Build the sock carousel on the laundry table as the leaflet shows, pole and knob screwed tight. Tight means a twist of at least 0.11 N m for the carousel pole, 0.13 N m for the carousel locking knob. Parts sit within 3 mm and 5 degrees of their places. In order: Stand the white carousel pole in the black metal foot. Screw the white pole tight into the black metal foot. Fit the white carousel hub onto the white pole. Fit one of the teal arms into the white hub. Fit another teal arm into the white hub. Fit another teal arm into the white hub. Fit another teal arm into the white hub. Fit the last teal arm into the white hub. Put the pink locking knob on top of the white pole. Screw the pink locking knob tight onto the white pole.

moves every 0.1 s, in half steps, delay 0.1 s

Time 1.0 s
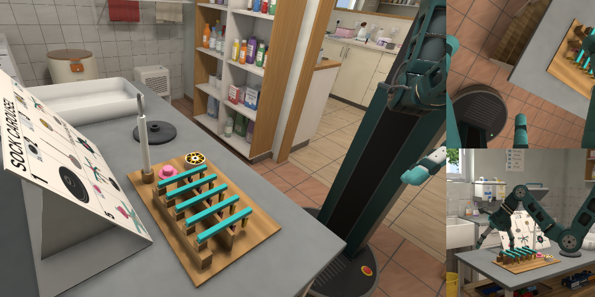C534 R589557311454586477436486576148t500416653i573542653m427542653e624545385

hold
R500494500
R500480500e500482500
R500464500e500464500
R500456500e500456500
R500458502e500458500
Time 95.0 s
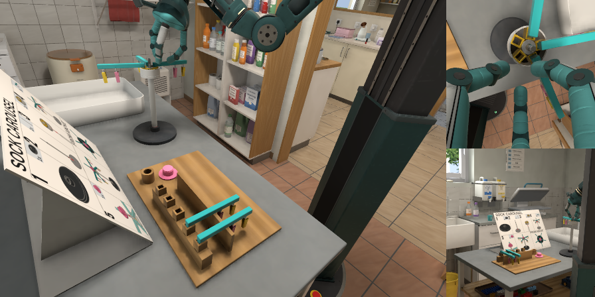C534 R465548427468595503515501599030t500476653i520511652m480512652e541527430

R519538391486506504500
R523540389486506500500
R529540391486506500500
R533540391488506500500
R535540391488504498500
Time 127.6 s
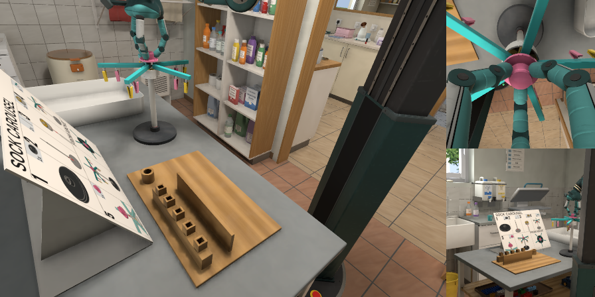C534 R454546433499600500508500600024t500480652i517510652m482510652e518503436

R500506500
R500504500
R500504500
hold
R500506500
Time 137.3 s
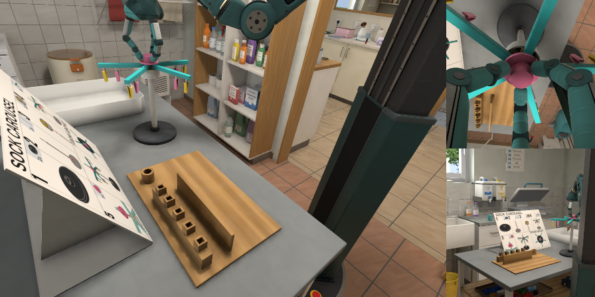C534 R454547433500600500588500548034t500474653i522513653m478513653e528516431

R500500502498400500500
R498500500498400500500t500504500i498499500m504498500
R498500500500400500500t500506500i496498500m505497499
R498500500500406500500m505497499
R500498498498442500500t500506500i496498500m505497500
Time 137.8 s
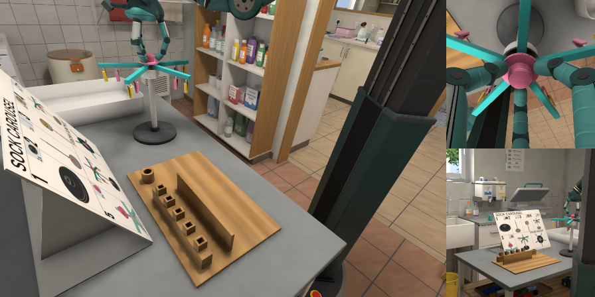C534 R454547433500600500512500599032t500476653i522513652m480512653e518502436

R500498500498486500500t500506500i496498500m501500500
R500500502500538500500t500501500i496498500
R500500502502582500500i498499500m500500499
R500500500502600500500t500506497i496498498m507496497
R500502500500602500500t500511496i492496496m511493495
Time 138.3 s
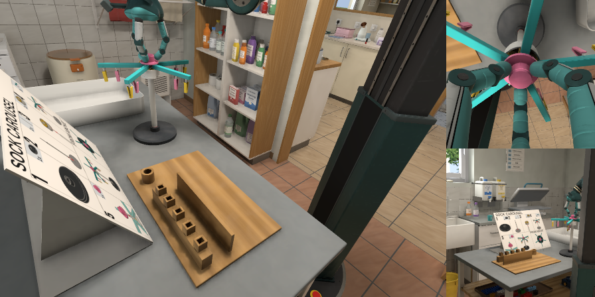C534 R454547433501600500535500594028t500478653i519511653m480512653e523509435

R500502500500602500500t500513495i489494494m514492494
R502500500500602500500
R502500500502602500500m513492494
R500500500502594500500t500508497i492495497m510494496
R500500500500558502500t500503499i497498499m503498499
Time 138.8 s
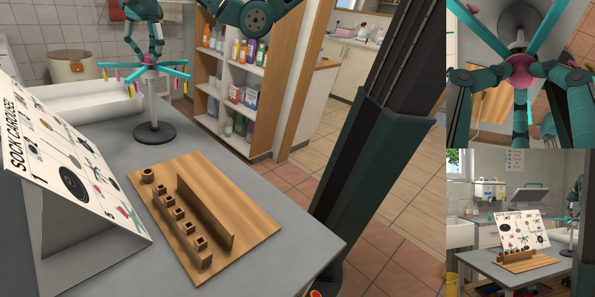C534 R454547433501600500597499525025t500480653i518511652m481511652e530518428

Rt500499500i501500500m499500500
Rt500499500m499501500
R500500500500492498500t500498500i501501500m498501500
R500500500500456498500t500498500i502501500
R500500500500418500500t500493500i505503500m496503500
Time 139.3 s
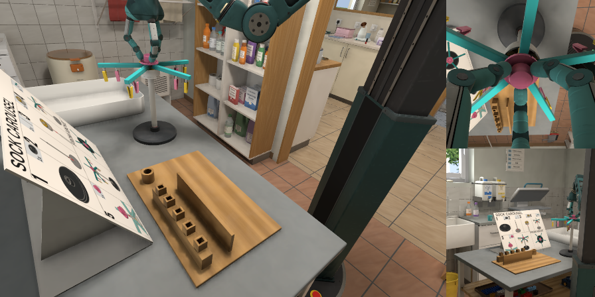C534 R454547433501600500599500515030t500478653i520512653m479512653e530518428

R502500500500402500500
R500500500500400500500
R500500502498400500500t500499499
R498500502498398500500t500505499i497498500m504498499
R498500502500400502500t500506500i496497500m505497500
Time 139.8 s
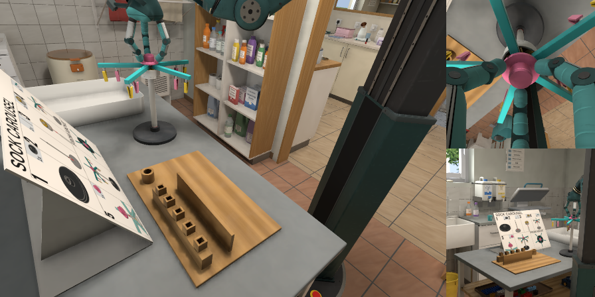C534 R454547433501600500548499588040t500472653i524514653m475514653e522509435

R498498500498406502500t500505500m505497500
R500498498498442500500t500505500i495497500m504497500
R500498498500486500500t500506500i496497500m505497500
R500500500502540500500t500501500i495497500m501499500
R500500502502582500500t500502499i497498499m504498498
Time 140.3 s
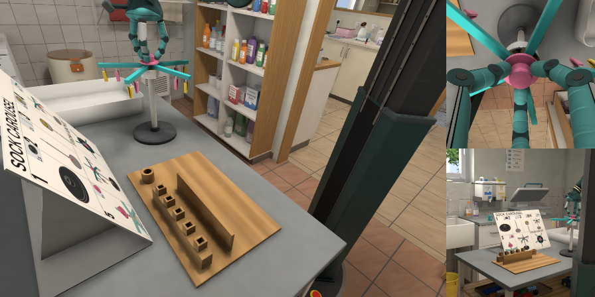C534 R454547433500600500500500600027t500479653i519511653m481511654e518503436

R502502502500600500500t500506497i493496496m509495495
R500502500500602500500t500510495i490494494m513493493
R500500498500602500500t500511495i489494494
R500500498500602500500t500510496
R500498500500602500500
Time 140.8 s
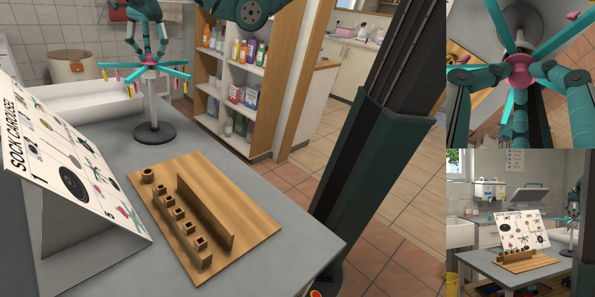C534 R454547433501600500581499559024t500479652i517510652m482510652e528516431

R500498498500594500500t500507497i492496496m509495496
R500498498500558502500t500502499i497498499m503498499
Rt500499500i501500500m499500500
Rt500499500m499501500
R500500500502490498500t500498500i501501500m499501500
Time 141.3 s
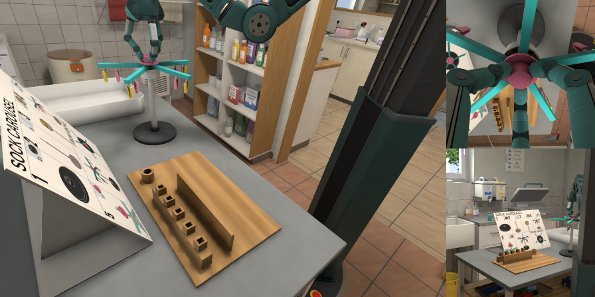C534 R454547433500600499600500508027t500478652i519511653m481511653e530519427

R500500500502456498500t500498500i502501500m498501500
R500500500500420500500t500495500i505503500m496502500
R500502500498402500500i505503500m496502500
R500500502498398500500
R500500502498400500500t500498500
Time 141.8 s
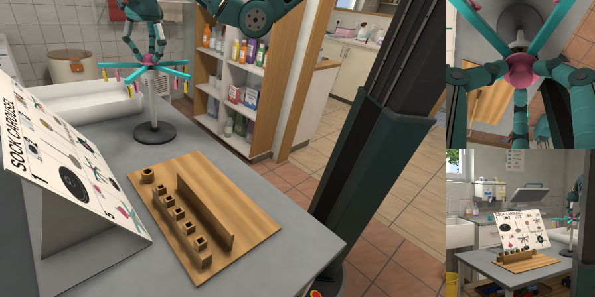C534 R454547433501600500577499564038t500473653i524514653m477513653e526514433

R500500502500400500500t500503500i497498500m503498500
R498500500500400500500t500505500i495497500m505497500
R498498498498406500500t500505500
R500498498498442500500t500505500i495497500m505497500
R500500500500480500500t500505500i495497500m505497500
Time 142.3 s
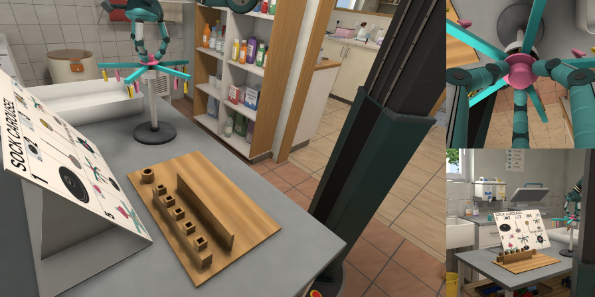C534 R454547433501600500498500600029t500477653i520512653m480511653e517500436

Rt500505500i495497500m501500500
Rt500502499i496498498m504498498
Rt500506497i492495495m509495495
Ri491495495m511494495
Rm509495496
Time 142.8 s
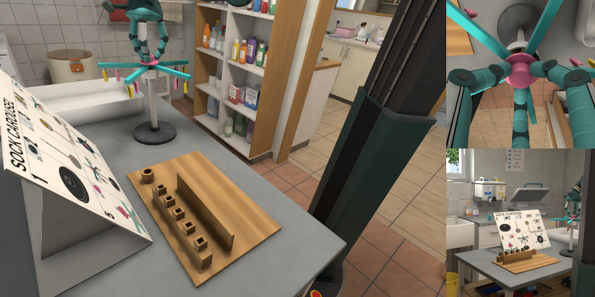C534 R454547433501600500495500600025t500480653i518510653m482511653e516500436

R498500502t500506497
hold
hold
Rt500507497m510494495
Rt500506498m509495496
R498500502500524500500t500508497i491495496m511494495
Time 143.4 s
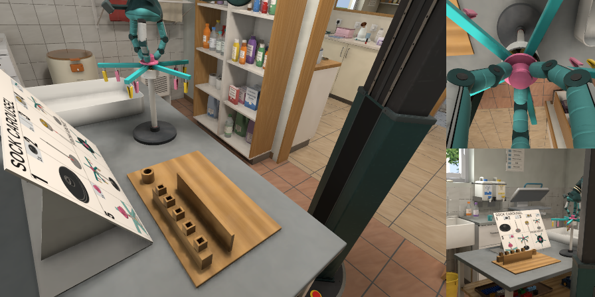C534 R454547433501600500495500600025t500480652i518510652m482510653e516500436

R498500502500564500500t500509496i489494494m512493494
R498500500500592502500
R500500500500602502500i489494495m512492494
R500500500500602500500
R498500500500602500500
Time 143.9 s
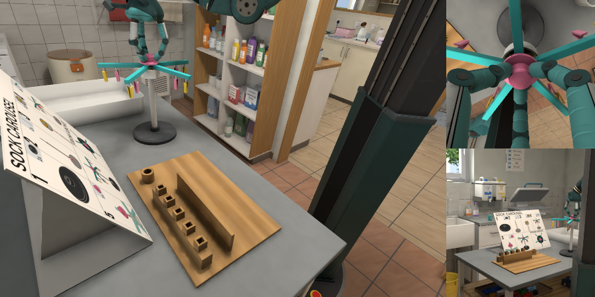C534 R454547433501600500561500579024t500480652i517510652m482510652e526513433

R500500500502602500500
R500500500502600500500
R498500500500576500500t500504498i494497497m506496497
R498500500500536502500t500501500i499500500m500500501
Rt500499500i501500500m499500500
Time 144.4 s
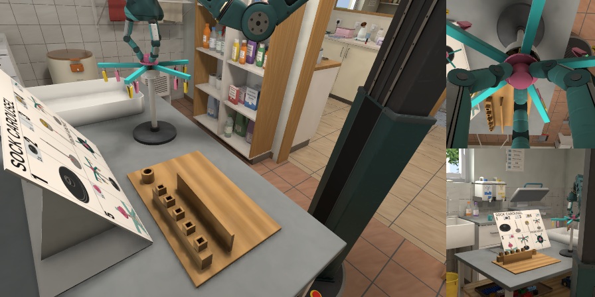C534 R454547433500600499600500509025t500480652i518510652m482511653e530519427

Rt500498500i501501500m499501500
R500502500500474498500t500498499i501501499m499501499
R500502500500434498500t500497500i502501500m498501500
R500500500500408500500t500495501i505503500m495503500
R500500502500400500500t500495501i505503500m496502500
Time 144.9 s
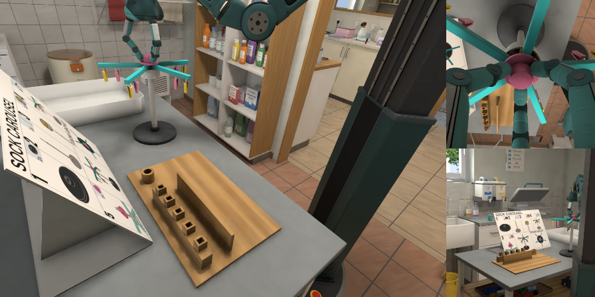C534 R454548433501600500592499540031t500476652i521512652m479512653e528517430

R500500502500400500500i503502500
R500500500498400500500
R500500500498400500500t500506500i496498500m505497500
R498500500500400500500t500506500
R498498500500422500500t500506500i496498500m505497500
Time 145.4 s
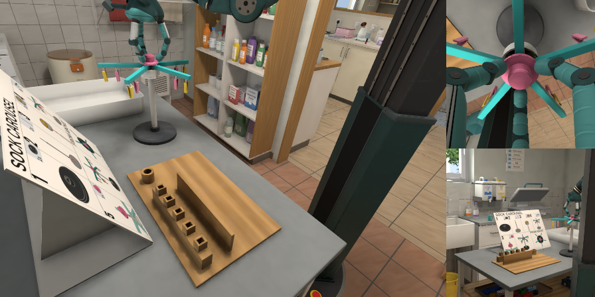C534 R454548433500600500521500598034t500475653i523513652m478513653e519504436

R500498498498462500500t500506500i496497500m505497500
R500500500500514500500t500501499i496498500m501499499
R500500502500564500500i496497500
R500500502500594500500t500500499i495497500
R500500500500602500500t500502499i499499499m502499499
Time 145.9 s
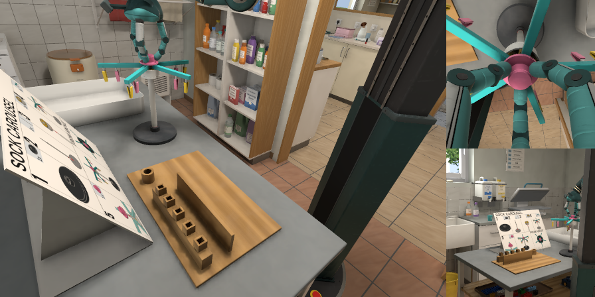C534 R454548433501600500526500597027t500478653i518510653m480512653e521508435

R500500498500602500500t500506498i495497497m507496497
R502500498500602500500t500509497i491495495m512493495
R500500498502602500500t500510496i489493494m513492494
R500500498502602500500
R500500498500578502500t500504498i494497497m506496497
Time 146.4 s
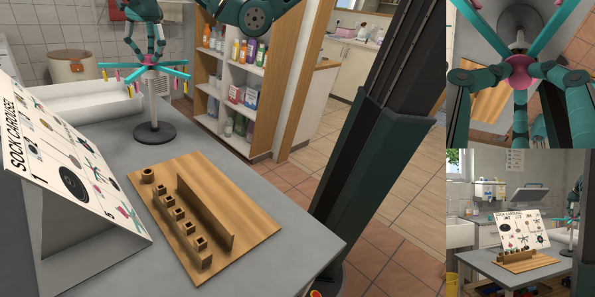C534 R454548433501600500591499542024t500480652i517510652m481511652e529517430

R500500498500536502500t500499500i500500501m499500500
Ri501501500
R498500498500498498500t500498500i501501500m498501500
R498500498500474498500t500498500i502501499m498501500
R500500500500434498500t500497500i502501500m498501500
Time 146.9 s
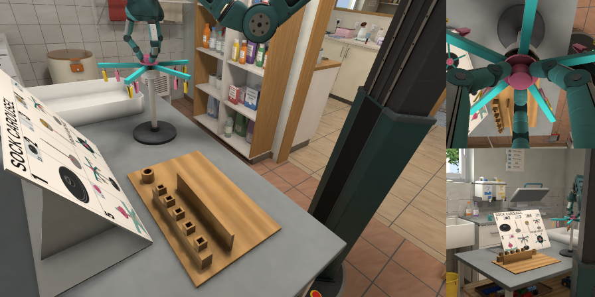C534 R454548433500600500599500511029t500478652i519511653m479512652e530519428

R500500500500408500500t500495500i506503500m497502500
R500500502498400500500i506503500
R500500502498400500500t500497500i504502500
R500500502498400500500
R498500500500400502500t500505500i496497500m504497500
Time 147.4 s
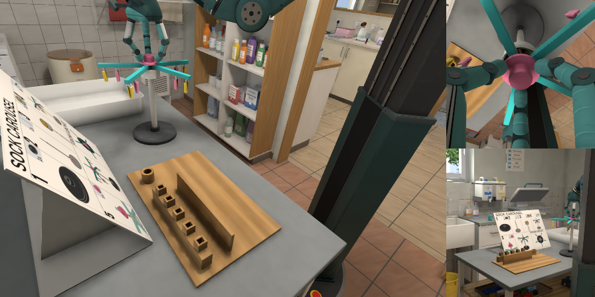C534 R454548433501600500556500583039t500472652i525514653m476514652e523510434

R498498500500400502500t500505500
R500498500498422500500t500505500i495497500m504497500
R500498500498462500500t500505500i495497500m505497500
R500500500500514500500t500505500i495497500
R500500500502564500500t500499500i495497500m501500500
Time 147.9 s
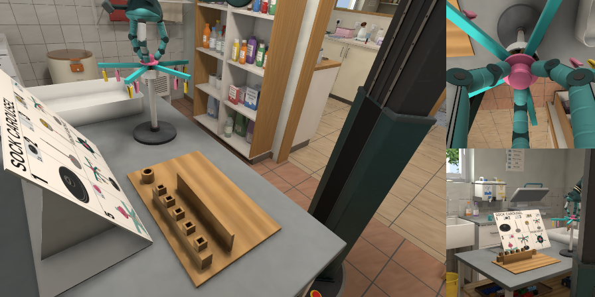C534 R454547433500600499496501600027t500478653i519511653m481511653e517501436

R500502500502592500500t500502499i498499499m503498499
R500502500500602500500t500506498i495497497m508495497
R500502500500602500500t500510496i491495495m512493494
R500502500500602500500t500511496i488493494m514492493
R500500500500602500500
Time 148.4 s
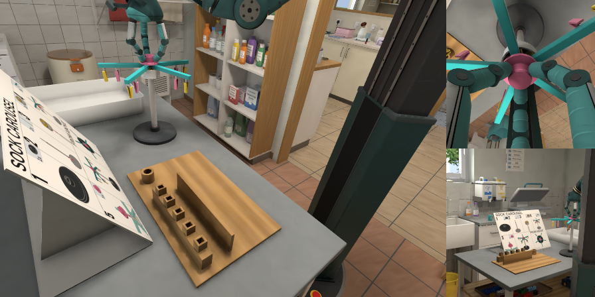C534 R454548433501600500574499567025t500479652i517510652m482511653e527515432

R500500498500602500500
R498500498500578500500t500505498i494497497m507496497
R498500500502536500500t500499500i499500500m500500501
Ri501500500m499500500
R500500498500498500500t500498500i501501500m499501500
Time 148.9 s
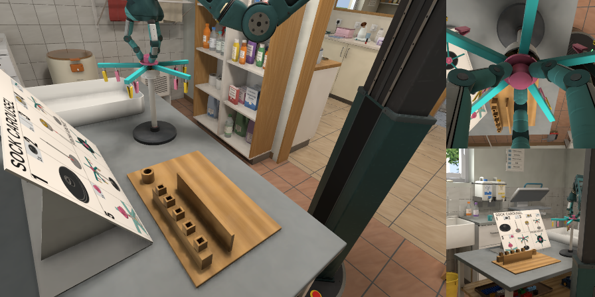C534 R454548433500600500600500508027t500479653i518510653m480511654e530519427

R500502498500474500500t500498500i502501500m499501499
R500502500500436500500t500497499i502501499m498501499
R500500502500410500500t500495500i505503500m495503500
R500500502498400500500m496502500
R498500502498398500500t500497500
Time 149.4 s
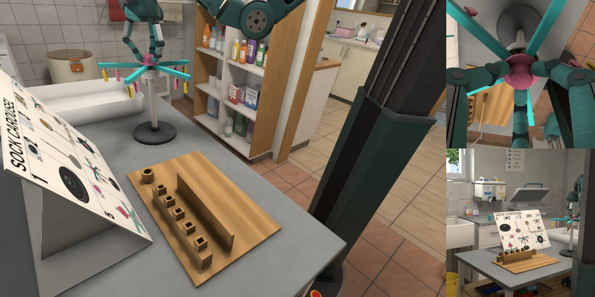C534 R454548433500600500583499556036t500474652i522513652m477513653e527515432

R498500500500400500500
R498498500500400500500t500505500i495497500m505497500
R500498500498400500500t500505501
R500498500498424500500t500505500m505497499
R500500500500464500500t500505500i495497500m505497500
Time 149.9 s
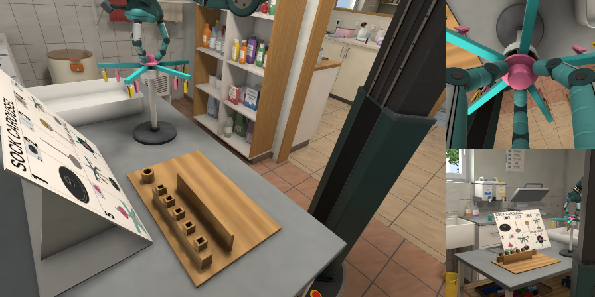C534 R454548433501600500504500600030t500476653i520512653m480512653e517501436

R500500500500490500500t500506500i495497500m501499500
Rt500501500i495497500
Rt500503498i495497497m506497497
R500502502500524500500t500507496i491495495m511494495
R500500502502564500500
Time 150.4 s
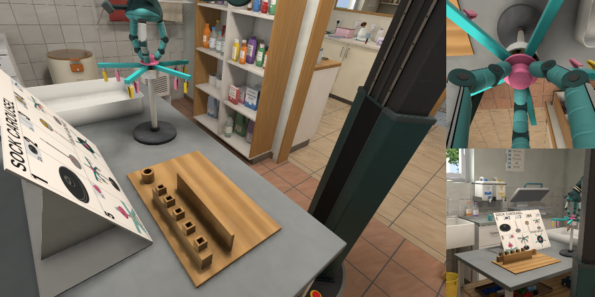C534 R454548433500600500497500600026t500478653i517510653m481511653e517501436

R500498500502594500500
R502500500500602500500t500508497
R502500500500602502500i491495495m511493495
R500500498500600500500t500509496i489494494m512493494
R500500498500602500500t500510496m513492494
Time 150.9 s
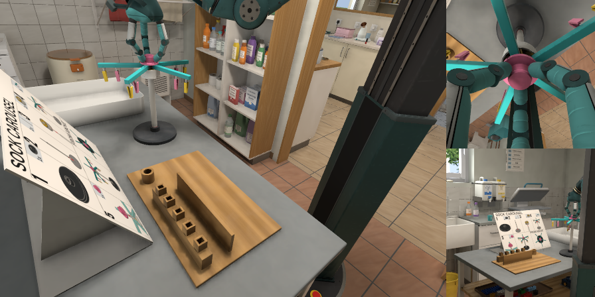C534 R454548433500600500575500566025t500479652i517510652m481511653e527515432

R500498498500602500500
R500498498500578500500t500505498i494497497m506496497
R500498498502536500500t500499500i499500500m500500501
Ri501500500m499501500
R498500500500498500500t500498500i501501500m499501500
